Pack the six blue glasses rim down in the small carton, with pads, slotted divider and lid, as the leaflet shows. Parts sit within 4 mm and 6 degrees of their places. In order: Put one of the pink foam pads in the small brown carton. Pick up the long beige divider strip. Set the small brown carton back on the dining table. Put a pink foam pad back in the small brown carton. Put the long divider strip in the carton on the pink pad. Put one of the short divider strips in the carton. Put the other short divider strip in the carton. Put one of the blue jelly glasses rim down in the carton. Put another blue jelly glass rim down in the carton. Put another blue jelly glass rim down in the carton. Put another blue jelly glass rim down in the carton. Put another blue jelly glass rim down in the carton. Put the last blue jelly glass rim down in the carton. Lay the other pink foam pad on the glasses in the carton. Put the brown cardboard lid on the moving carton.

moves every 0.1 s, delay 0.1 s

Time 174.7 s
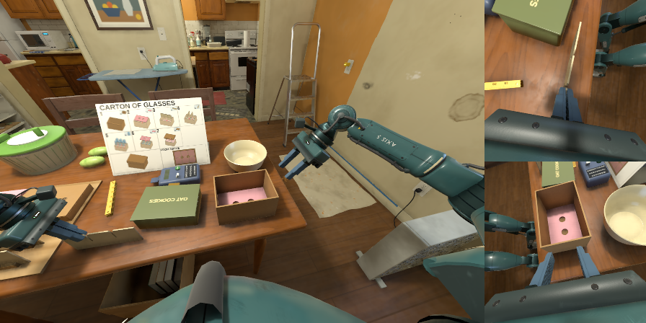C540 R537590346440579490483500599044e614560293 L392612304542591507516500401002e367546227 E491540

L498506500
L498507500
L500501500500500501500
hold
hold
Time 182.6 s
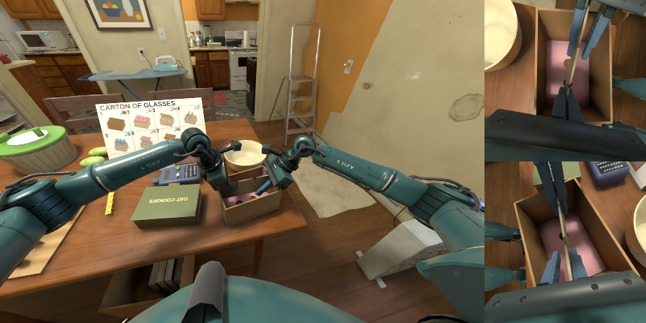C540 R515609343439579491484499599020e604571298 L495606341538592509518502402002e412561294 E491540

R500503500 L499502501500499503500
R500503499 L499501501500499503500
R501504499 L499501501500499503500
R501504499 L499502501
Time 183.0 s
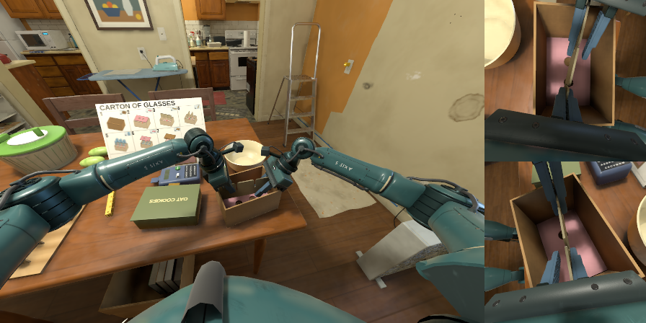C540 R515611343439579491483499599020e604571298 L494608341535593508519502402002e413560295 E491540

R501503500 L499501501500499501500
L499500501500499501500
hold
hold
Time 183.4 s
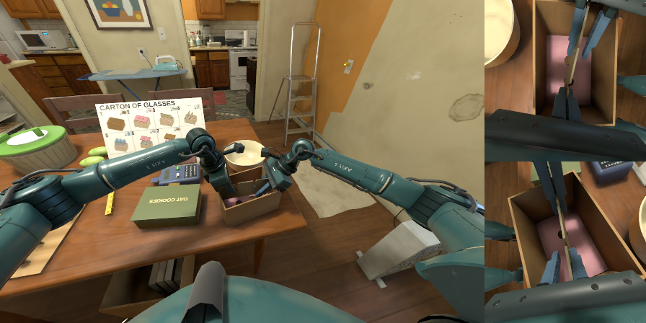C540 R515612343439579491483499599020e604572298 L494608341533594508519502402002e414560295 E491540

hold
R501497499500500499516 L500502501498500505500
R501494499 L500503500496501509500
R500491500500500500500 L500502500497501508500
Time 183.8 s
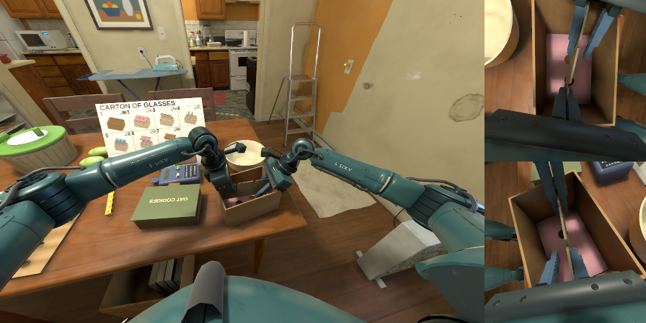C540 R515611342440579491483499599032e604571298 L494609341526596505518500402002e418558297 E491540

R500492501
R500495501 L500500499500500500500
hold
R500500500
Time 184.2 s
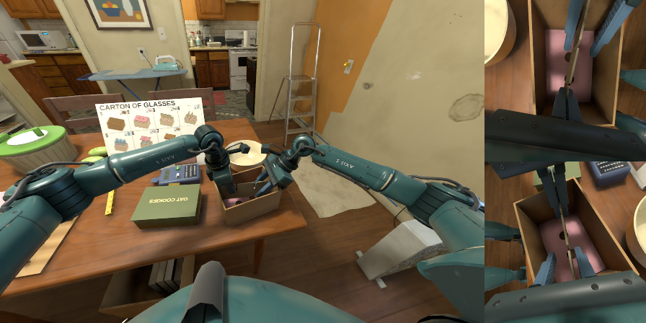C540 R515608343440579491483499599036e604570298 L494609341524597504518500402002e419558298 E491540

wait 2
L500502500
L500503500
L500504500
L501505500
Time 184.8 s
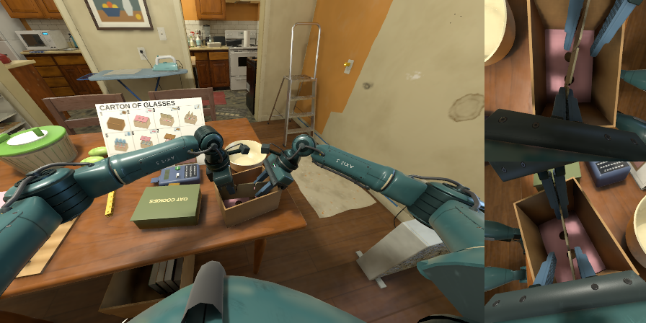C540 R515608343440579491483499599036e604570298 L494610341524597504518500402002e419558297 E491540

L501505500
L500505500
L500504500
L500505500
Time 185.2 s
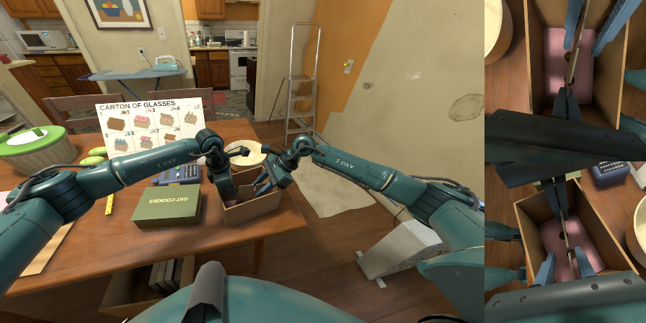C540 R515608343440579491483499599036e604570298 L494612341524597504518500402002e419559297 E491540

L500505499
L500505499
L500504499
L500505500
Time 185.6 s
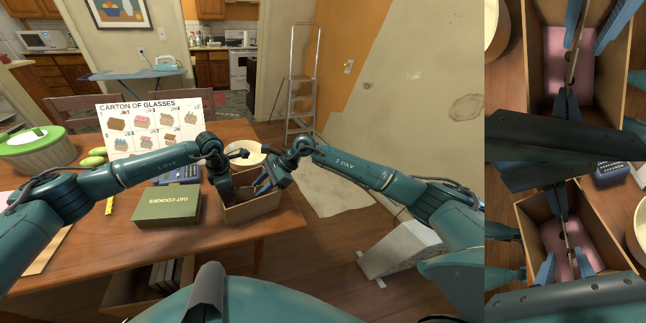C540 R515608343440579491483499599036e604570299 L494613341525597504518500402002e419560297 E491540

L500505500
L500500500500500500500
L500499500500500501500
hold
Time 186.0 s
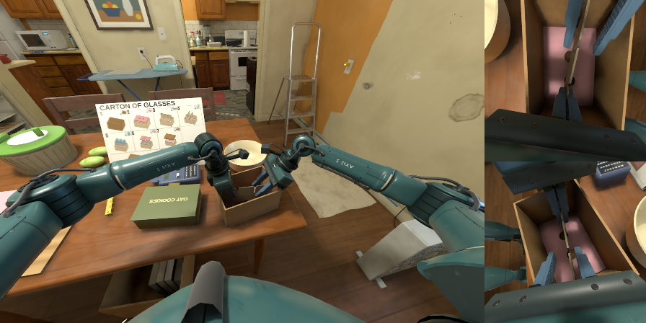C540 R515609343440579491483499599036e604570298 L494614341526597505518500402002e418561297 E491540

hold
hold
hold
R501500502500497500494 L500500498499498502500
R501500503500494500500 L500500496499496502500
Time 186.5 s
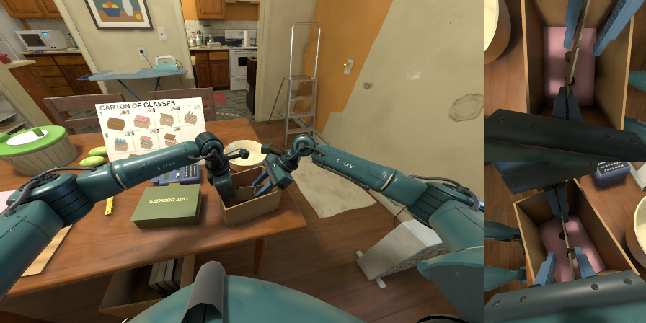C540 R515609343440579490483499599036e604570299 L494613341525597505518500402002e418560297 E491540

R501501504499493500500 L500500496499496502500
R501501504499493500500 L500501496499495502500
R501501504500493500500 L500501496499493502500
R502501503500493500500 L500501496500490502500
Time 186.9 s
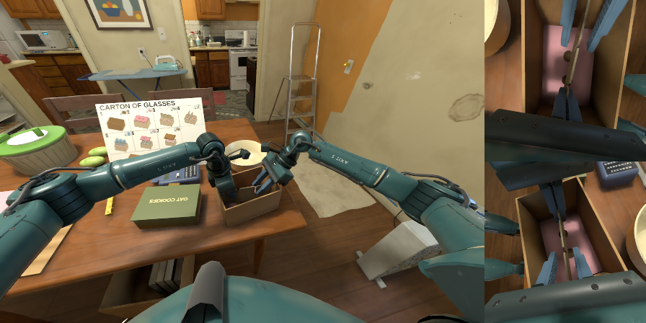C540 R516609344441579484473500596030e601570301 L495613339523597505524499403002e418560297 E491540

R501501504499493500500 L500502496500489501500
R501501504499493500500 L501502496500490501500
R501501502 L500502498499494501500
R501501501
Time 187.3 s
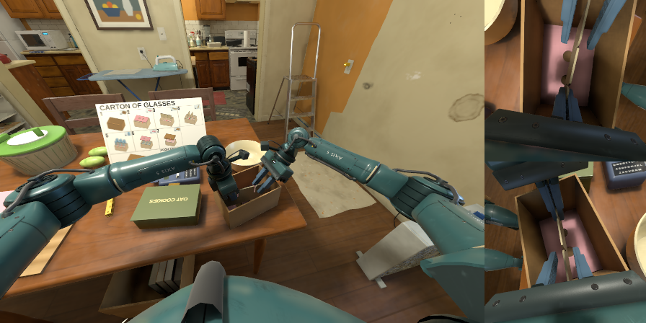C540 R516609346443579477463501593030e598570303 L495613337523597509538500407002e418561296 E491540

L499502500
hold
hold
L499503500500499501500
R500500500 L498504500500499500500
